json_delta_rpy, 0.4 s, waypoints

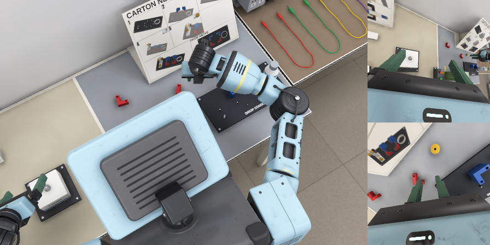R 622 -247 95, 22 -1 -98, -33 -94 -6, 33. L 377 360 288, 73 -25 -64, -1 -93 35, 110. Base. Camera 2 38 1331, 35 -14 -93, -36 -93 0

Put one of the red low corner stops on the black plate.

{"right": {"position": {"x": 28.3, "y": 49.8, "z": -12.0}, "rotation": {"roll": 1.1, "pitch": 11.5, "yaw": -9.6}}, "left": {"position": {"x": -0.1, "y": -0.1, "z": 0.1}, "rotation": {"roll": -0.1, "pitch": -0.1, "yaw": -0.1}}}
